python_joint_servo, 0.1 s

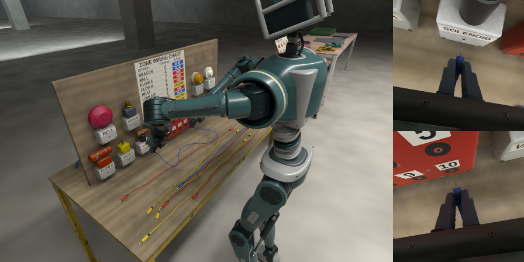R joints 83 19 -124 78 -128 45 -93, 581 -110 56, 50 0 -87, 0 -100 0, 11. L joints 84 35 -123 84 -130 39 -102, 580 220 62, 50 0 -87, 0 -100 0, 11. Torso joints 487. Base. Camera -206 844 744, 53 -68 -51, -80 -60 -3
right.servo_j([1.448, 0.324, -2.159, 1.368, -2.233, 0.792, -1.622])
right.gripper.move(0.011)
left.servo_j([1.464, 0.614, -2.152, 1.470, -2.265, 0.687, -1.778])
left.gripper.move(0.011)
torso.move(0.487)
base.move(0.000, 0.000, 0.000)

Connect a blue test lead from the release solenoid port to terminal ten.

right.servo_j([1.448, 0.317, -2.156, 1.349, -2.217, 0.787, -1.638])
right.gripper.move(0.000)
left.servo_j([1.465, 0.608, -2.151, 1.457, -2.251, 0.684, -1.790])
left.gripper.move(0.000)
